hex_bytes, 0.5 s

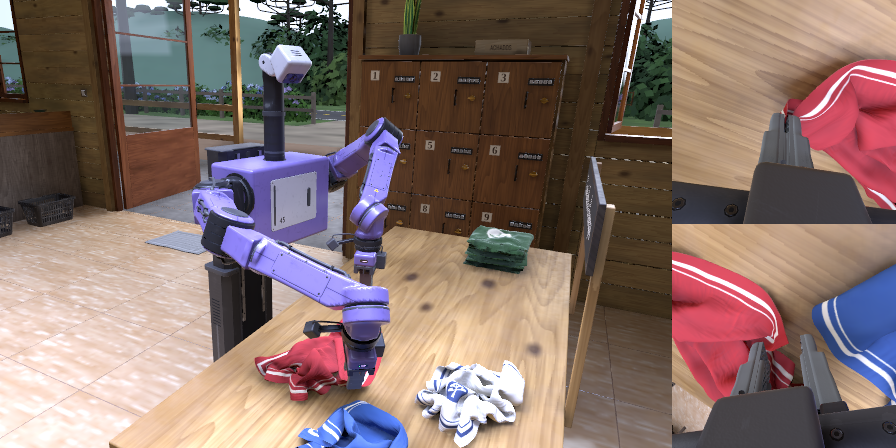R 46 550 801, -6 91 41, 12 41 -90, 30. L 86 511 1085, 0 100 0, -23 0 -97, 2. Base. Camera 1414, 1 29 96, 100 -2 0

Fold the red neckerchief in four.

80484C8919768087F8AE4800800800800800800FFF800800800
